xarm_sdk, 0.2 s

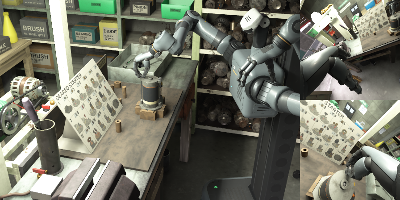R 581 -110 1025, 4 -1 -100, 91 -42 4, 5, tips 17 36 123, 25 58 124, 6 57 125, -13 41 58. L 208 421 1249, 0 1 -100, -100 0 0, 96, tips 17 13 122, 29 -106 123, 6 -107 125, -18 -107 121. Base. Camera 675 1584 1848, -7 -87 -49, -100 8 -1
right.set_servo_cartesian([581.1, -110.2, 1025.2, 177.7, -0.2, 65.2])
right.set_gripper_position(47)
right.move_thumb(16.9, 35.6, 123.1)
right.move_index(24.5, 58.1, 124.3)
right.move_middle(5.6, 56.7, 124.7)
right.move_ring(-13.4, 41.3, 58.1)
left.set_servo_cartesian([207.6, 421.4, 1249.2, 179.8, 0.5, -90.0])
left.set_gripper_position(850)
left.move_thumb(16.9, 12.7, 122.0)
left.move_index(29.1, -106.0, 123.5)
left.move_middle(5.6, -106.9, 124.6)
left.move_ring(-18.0, -107.0, 121.0)
base.move(0.0, 0.0, 0.0)

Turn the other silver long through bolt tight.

right.set_servo_cartesian([582.3, -108.6, 1025.1, 177.5, 0.3, 43.2])
right.set_gripper_position(0)
right.move_thumb(18.0, 46.3, 119.8)
right.move_index(23.6, 51.6, 121.9)
right.move_middle(5.6, 50.1, 121.7)
right.move_ring(-13.4, 42.3, 56.1)
left.set_servo_cartesian([207.6, 421.7, 1249.2, 179.8, 0.4, -90.0])
